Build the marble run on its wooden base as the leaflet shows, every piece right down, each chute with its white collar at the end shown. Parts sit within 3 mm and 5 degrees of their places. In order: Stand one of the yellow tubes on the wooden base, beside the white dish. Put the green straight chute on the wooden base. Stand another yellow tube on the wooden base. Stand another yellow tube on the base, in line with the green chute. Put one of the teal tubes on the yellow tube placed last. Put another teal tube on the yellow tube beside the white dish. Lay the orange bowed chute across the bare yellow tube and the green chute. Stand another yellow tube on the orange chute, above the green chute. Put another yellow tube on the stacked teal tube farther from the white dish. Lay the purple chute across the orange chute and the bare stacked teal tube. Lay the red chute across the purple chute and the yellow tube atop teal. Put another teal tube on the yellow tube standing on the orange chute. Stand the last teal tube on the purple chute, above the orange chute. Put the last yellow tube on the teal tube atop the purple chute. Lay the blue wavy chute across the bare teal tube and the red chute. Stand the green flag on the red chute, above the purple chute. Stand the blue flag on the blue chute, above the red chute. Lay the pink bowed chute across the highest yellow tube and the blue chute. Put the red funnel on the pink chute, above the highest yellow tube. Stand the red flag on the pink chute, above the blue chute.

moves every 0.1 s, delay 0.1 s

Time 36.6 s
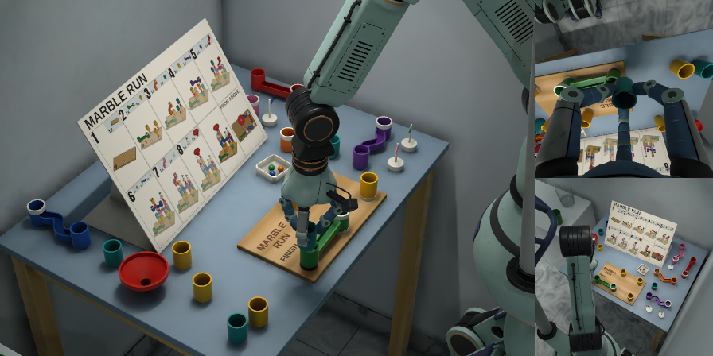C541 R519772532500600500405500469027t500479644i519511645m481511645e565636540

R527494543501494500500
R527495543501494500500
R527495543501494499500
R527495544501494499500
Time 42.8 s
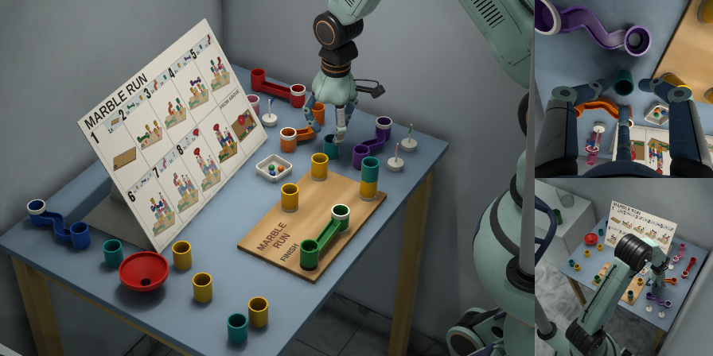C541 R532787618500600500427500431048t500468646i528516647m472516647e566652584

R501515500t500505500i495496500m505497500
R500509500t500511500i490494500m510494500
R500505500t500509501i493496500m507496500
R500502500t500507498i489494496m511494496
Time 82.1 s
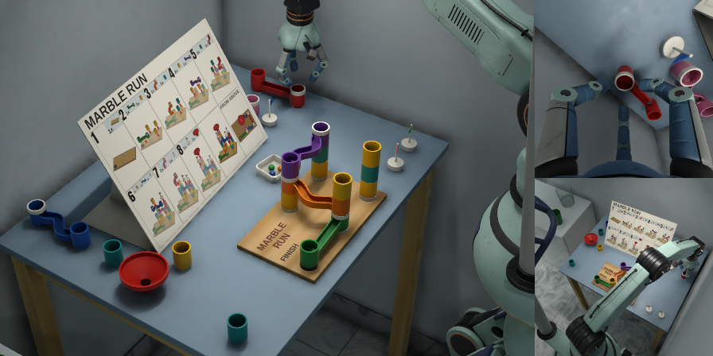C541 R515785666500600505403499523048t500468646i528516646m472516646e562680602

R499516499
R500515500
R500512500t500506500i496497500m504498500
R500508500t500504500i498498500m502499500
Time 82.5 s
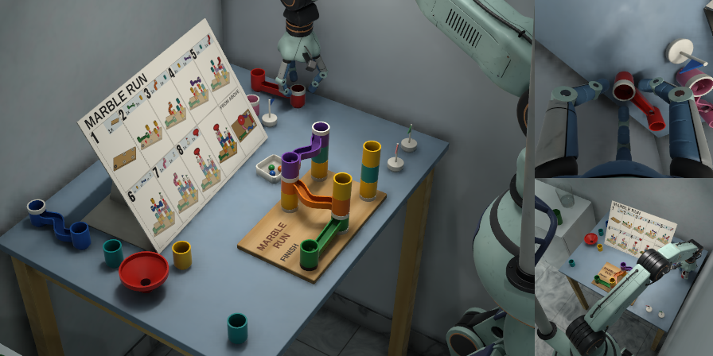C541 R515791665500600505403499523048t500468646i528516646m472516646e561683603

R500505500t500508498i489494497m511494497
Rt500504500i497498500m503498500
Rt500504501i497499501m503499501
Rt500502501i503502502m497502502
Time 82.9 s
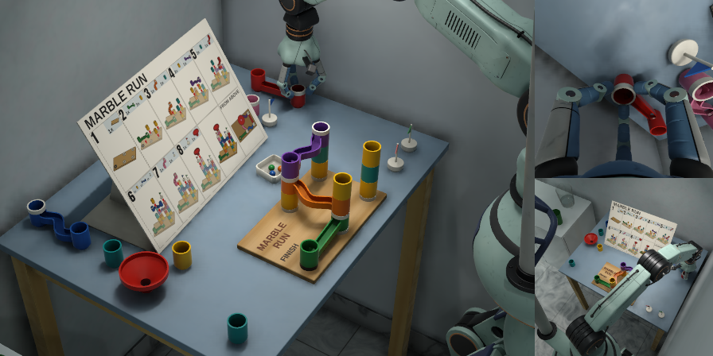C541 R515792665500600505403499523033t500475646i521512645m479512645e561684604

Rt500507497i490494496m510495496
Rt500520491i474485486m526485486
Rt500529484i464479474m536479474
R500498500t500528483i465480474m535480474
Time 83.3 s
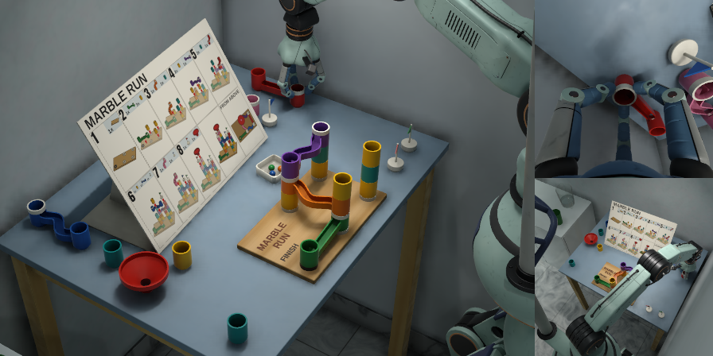C541 R515792665500600505403499523028t500479645i519511645m481511645e561684603

R500491499t500527484i467481476m534481476
R502481495t500526485i468481477m532482477
R506473484t500524487i469481478m532482478
R511467472
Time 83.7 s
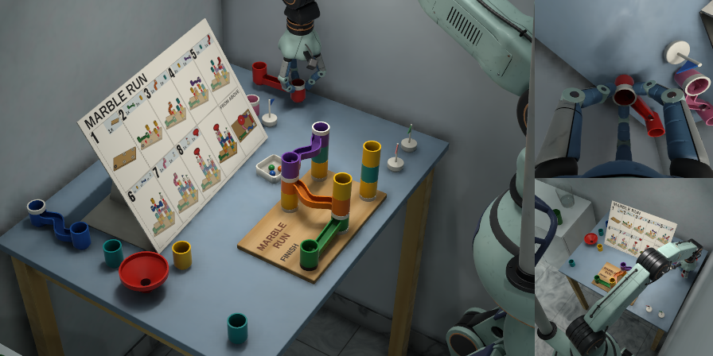C541 R515787664500600506403498523027t500480645i519511645m481511645e562680602

R515467462
R517471457
R518475454499499499500m531482479
R519477452i469481479
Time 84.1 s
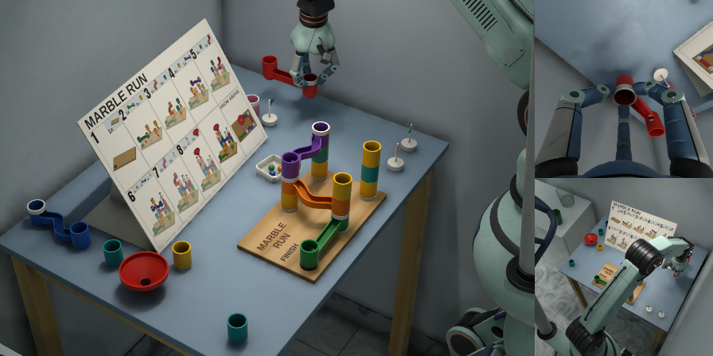C541 R522773647499600506403498523027t500480645i519511645m481511645e566659592

R519479452499499499500
R519480452499499500500i470481479m531483479
R519480451499499500500
R520481451499499499500
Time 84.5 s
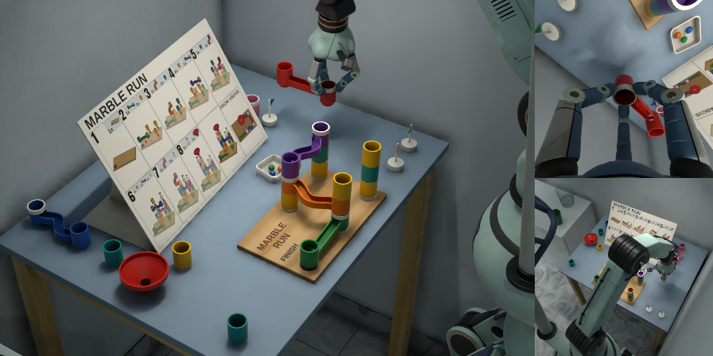C541 R532763623499600506402498522027t500480645i519511645m481511645e576639575

R520482450499498499500
R519482450
R519482450
R520483451
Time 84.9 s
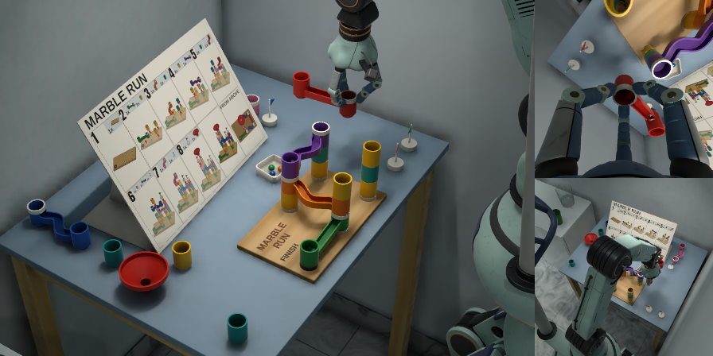C541 R540756605499600506402498520027t500480645i519511645m481511645e584630564

R518486454
R516488458
R512493469t500523488i470482479m530482480
R508498480
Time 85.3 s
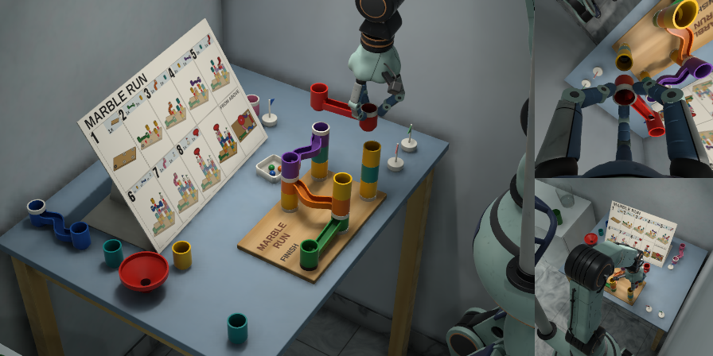C541 R548750584499600506402498520027t500480645i519511645m481511645e598622550

R503501491
hold
hold
R500500500500499500500
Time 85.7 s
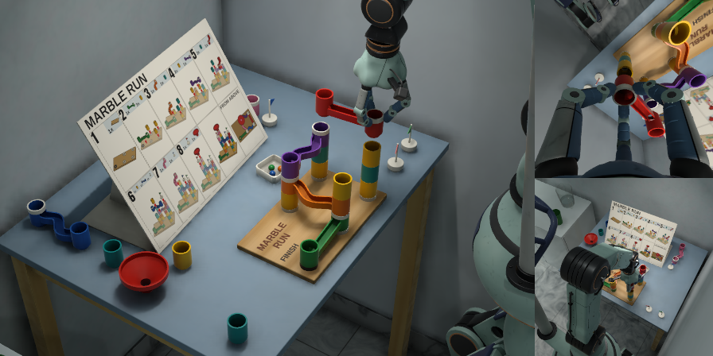C541 R549750582500600505402499520027t500479645i519511645m481511645e598622549

hold
hold
R500503500499498500500
R500507500498496501500
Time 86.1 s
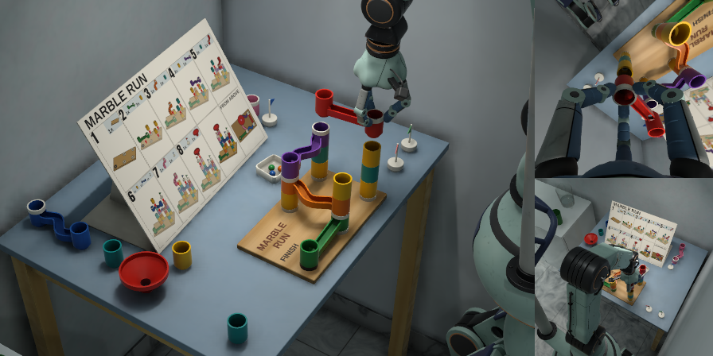C541 R549750582500600505402499519027t500479645i519511645m481511645e598622549

R500509500498495501500
R500509500499496501500
R500509500
R500510500
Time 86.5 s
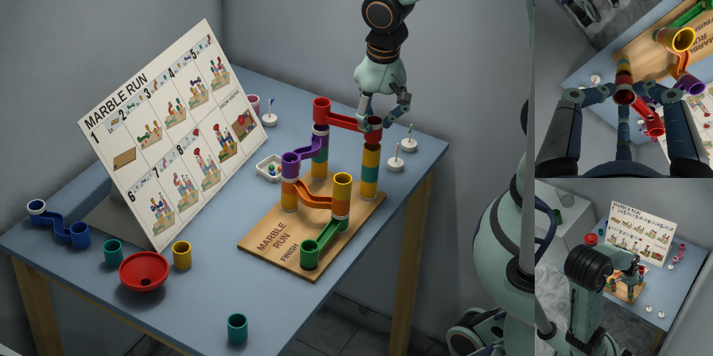C541 R549754582498600503401498513027t500479645i519511645m481511645e596623551

R500509500
R500508500t500523488i471482480m530483481
R500506499
R500505499
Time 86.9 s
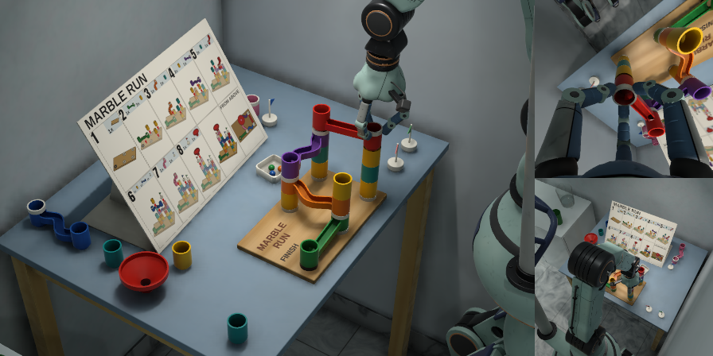C541 R549758582498600503401498513027t500479645i519511645m481511645e593624553

R500504499
R500503500
hold
R500502500t500522488m529484481
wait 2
R500501500t500511495i485490492m516491492
R500500500t500500501i499500500m501500500
Rt500498500i502501500m498501500
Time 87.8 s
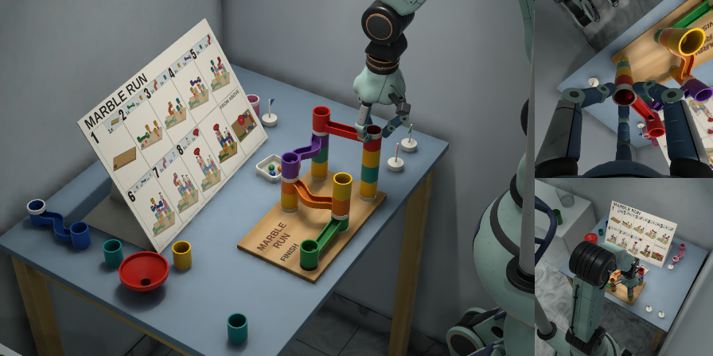C541 R549759582498600503401498513028t500479645i519511646m480511645e592624554

Rt500496500i503502500m497502500
Rt500492500i506504500m494504500
R500499500t500490500i507504500m493505500
R500491500t500493501m495503501
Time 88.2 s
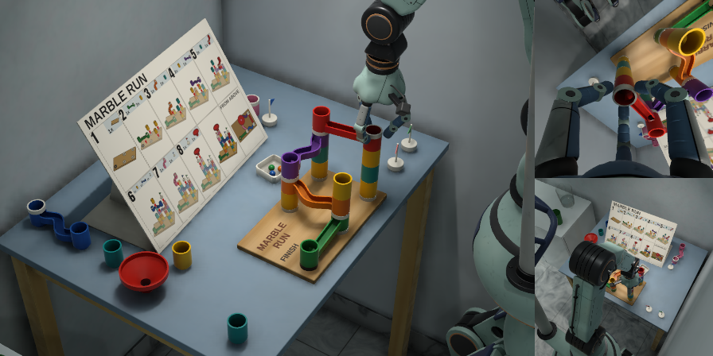C541 R549759582498600503401498513039t500473646i524514646m476514646e592624554

R499483497i503501501
R492483487
R483488477
R474496467
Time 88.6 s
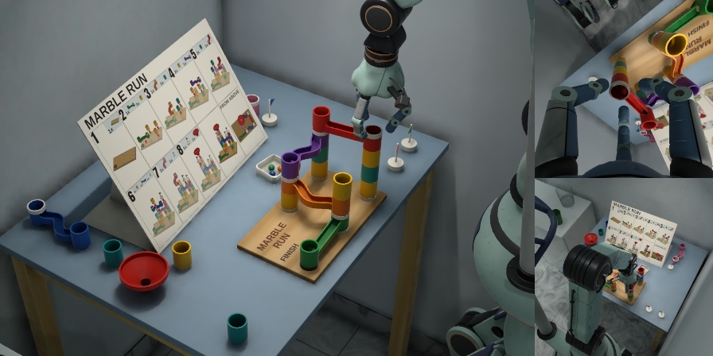C541 R545752576498600503401498513049t500467647i528516647m472516647e596622550

R470503460499499499500
R468508456
R468510457499499500500
R468511457499498501500
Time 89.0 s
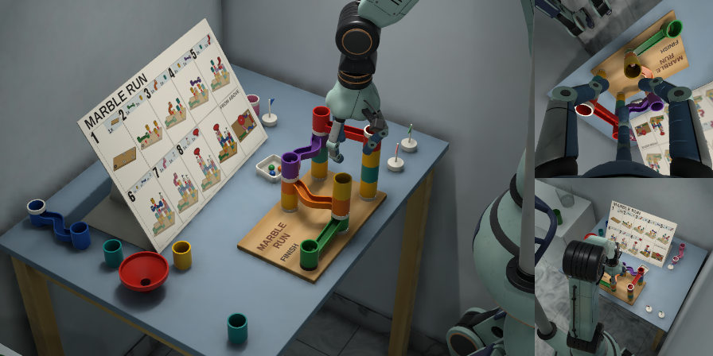C541 R532755558499600503401499512049t500467647i528516647m472516647e587625548

R468511456498498501500
R468511456498498500500
R468511456498498500500
R468512456498498500500
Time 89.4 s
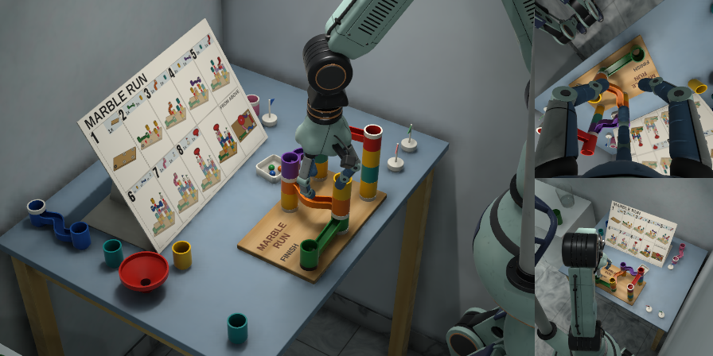C541 R520759541500600503400499509049t500467647i528516647m472516647e578628544

R468512457499498500500
R468512457499498501500
R468513457498498501500
R468515457498498500500
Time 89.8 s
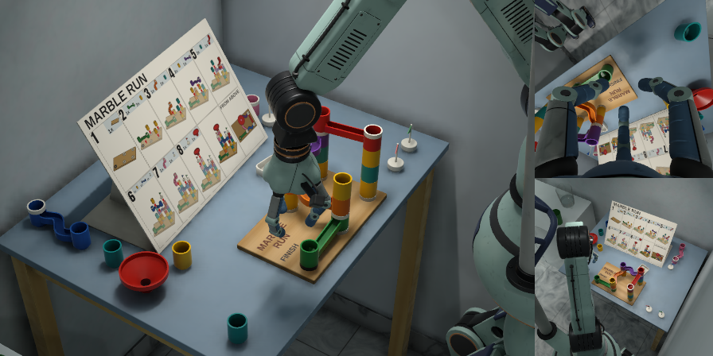C541 R505765520500600501400500506049t500467647i528516647m472516647e562638534

R468516457499498500500
R469517459
R470520460499499501500
R474523464
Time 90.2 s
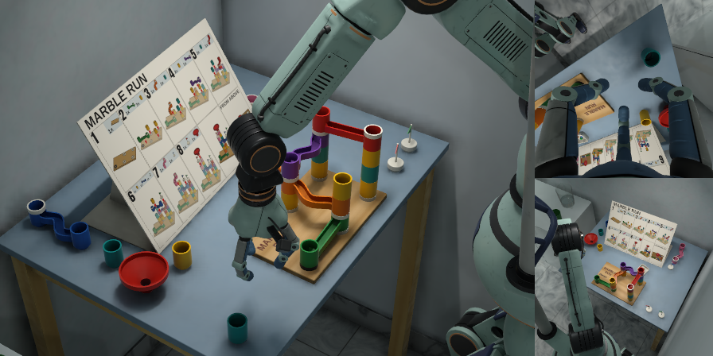C541 R493771503500600501400500504049t500467647i528516647m472516647e553646526

R478525471499499501500
R486522482
R493517491
R498509498
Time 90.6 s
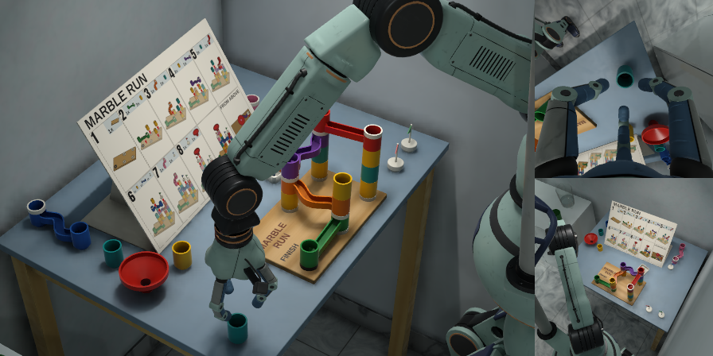C541 R485781492500600501400500503049t500467647i528516647m472516647e544658518

hold
hold
hold
hold
R500506500
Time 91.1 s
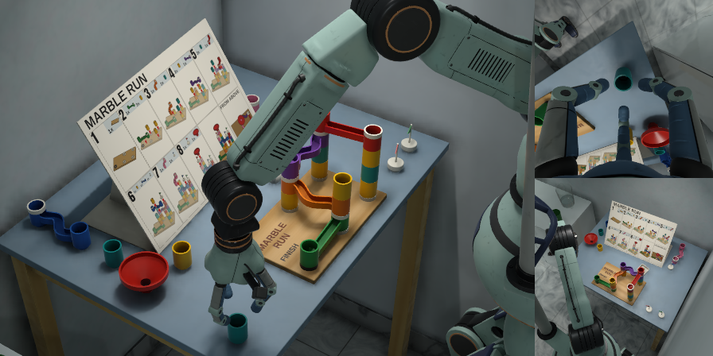C541 R485783492500600500400500503049t500467647i528516647m472516647e543660517

R500513500
R500518501
R500519501
R500517500
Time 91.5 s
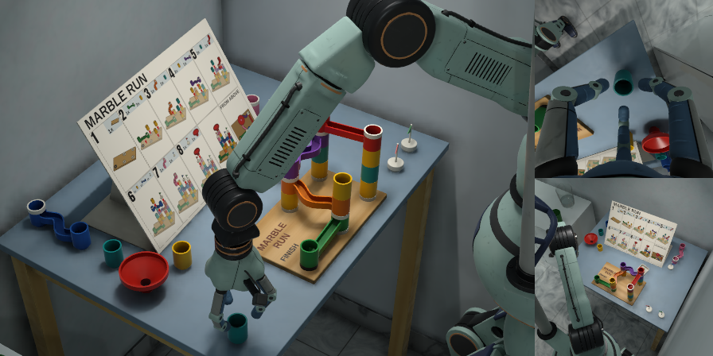C541 R485788492500600500400500503049t500467647i528516647m472516647e541664516

R500515500t500506500i494497500m505497500
R500510500t500504499i496498499m504498499
R500506500t500513495i483491493m516491493
Rt500505500i495497500m504498500
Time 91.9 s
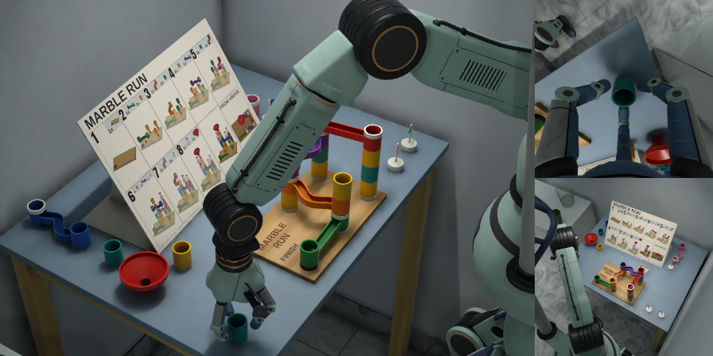C541 R485794492500600500400500503040t500472646i524514646m476514646e539667516

Rt500502501
Rt500503499i494497498m505497498
Rt500516492i478488487m522487487
Rt500519491i475486484m524486485
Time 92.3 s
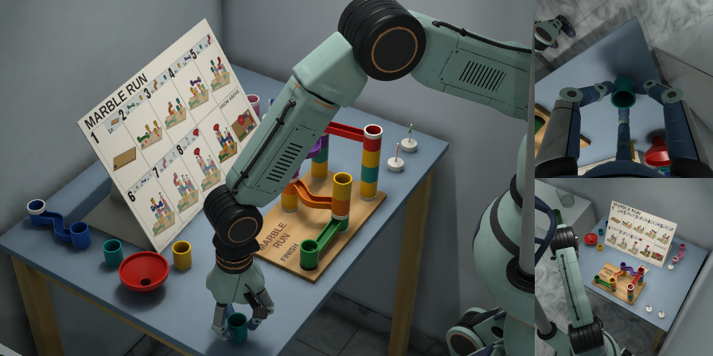C541 R485794492500600500400500503030t500476645i519511646m480511645e539667516

Ri477487485m522488487
R500498500t500518491m522488487
R501491501i477486485m523487487
R502482503t500519491m524487486
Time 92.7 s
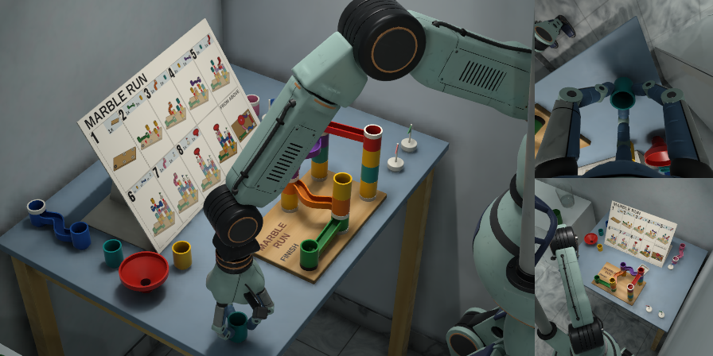C541 R485794492500600500400500503028t500477645i518510644m481510644e539667516

R508474511t500519490i476485484
R515469520t500520490i475485483m525486485
R521468528500499499500t500520489m526486484
R525471533t500523487i471483479m529484481
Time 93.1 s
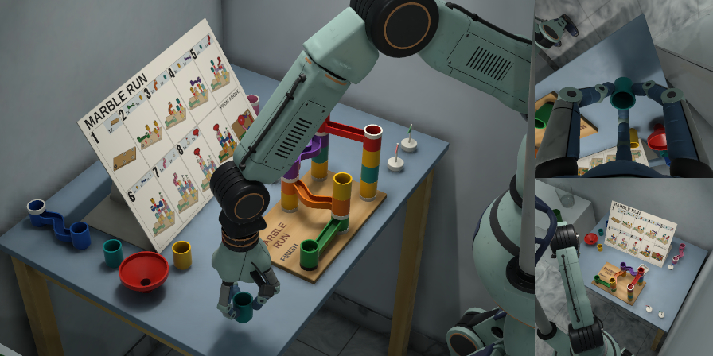C541 R490782498499600500400499502027t500477645i518510644m481511644e547654522

R527474535500498500500t500525485i469482476m531483478
R528476537t500525486i469481476
R529478538501498499500
R528480538501498499500m531482479
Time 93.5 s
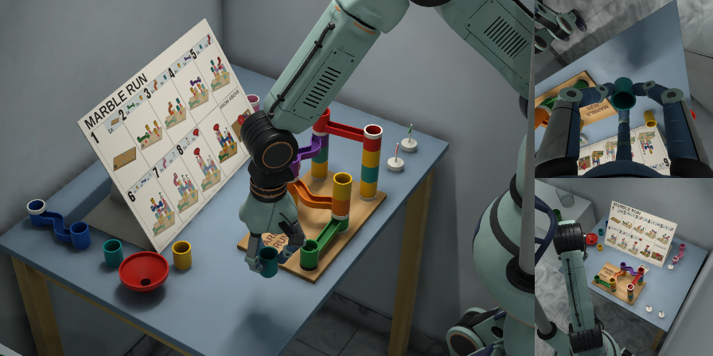C541 R501770514499600500400499500027t500478644i518511644m481511644e558641532

R529481539500498499500
R530481540500498499500
R529481539501498499500
R529482539501498499500
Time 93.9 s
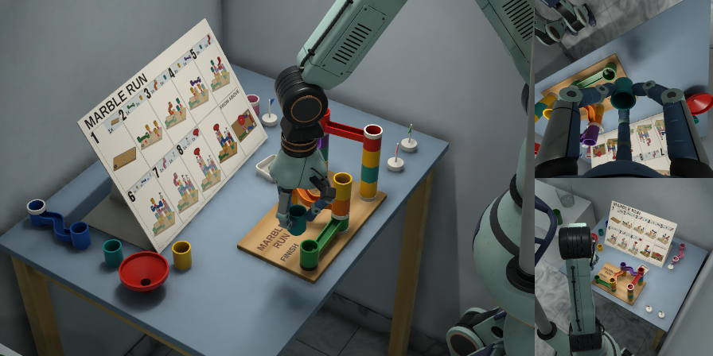C541 R514762531499600499400499497027t500478644i518511644m481511644e572631541

R529482539
R529483539501499499500
R527485536501499499500
R524488532
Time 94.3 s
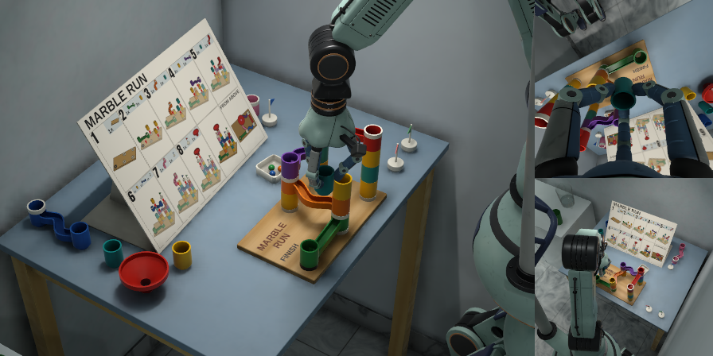C541 R525755547499600500400499495027t500478644i518511644m481511644e583626545

R517494524
R510499515
R504501507
hold
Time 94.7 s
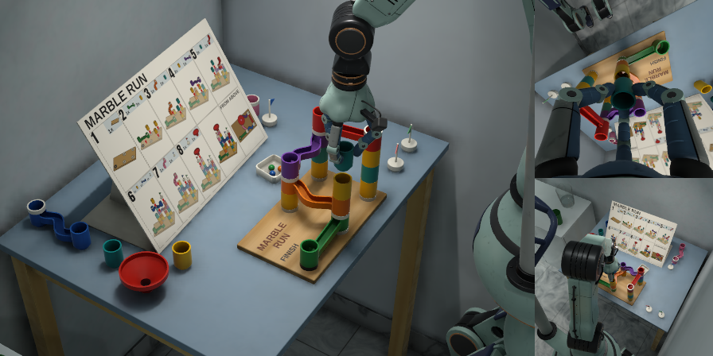C541 R533752557500600500400500495027t500478644i518511644m481511644e590624547

hold
hold
hold
R499508500
